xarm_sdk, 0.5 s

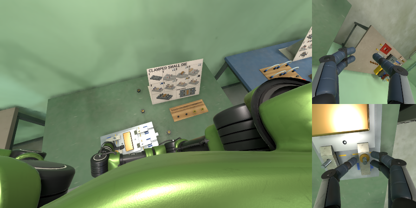R 188 224 86, -4 -1 -100, -100 -4 4, 31, tips 0 -25 145, 12 24 147, -12 23 146. L 207 778 483, -11 37 -92, -54 76 37, 40, tips 0 29 146, 12 -28 147, -12 -28 147. Base. Camera 91 -11 856, 42 -11 -90, -25 -97 0
right.set_servo_cartesian([187.7, 224.1, 86.2, 177.5, -0.4, -87.6])
right.set_gripper_position(210)
right.move_thumb(0.0, -24.8, 144.8)
right.move_index(11.5, 23.8, 146.6)
right.move_middle(-11.5, 23.1, 146.2)
left.set_servo_cartesian([207.4, 778.3, 483.2, 158.4, 6.5, -147.2])
left.set_gripper_position(272)
left.move_thumb(0.0, 29.5, 145.8)
left.move_index(11.5, -28.0, 146.6)
left.move_middle(-11.5, -28.0, 146.6)
base.move(0.0, 0.0, 0.0)

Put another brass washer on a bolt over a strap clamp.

right.set_servo_cartesian([188.7, 220.9, 116.2, 177.5, -0.4, -87.6])
right.set_gripper_position(242)
right.move_thumb(0.0, -28.4, 145.4)
right.move_index(11.5, 27.5, 146.7)
right.move_middle(-11.5, 27.2, 146.3)
left.set_servo_cartesian([207.5, 778.2, 483.3, 158.4, 6.5, -147.2])
left.set_gripper_position(271)
left.move_middle(-11.5, -28.1, 146.6)
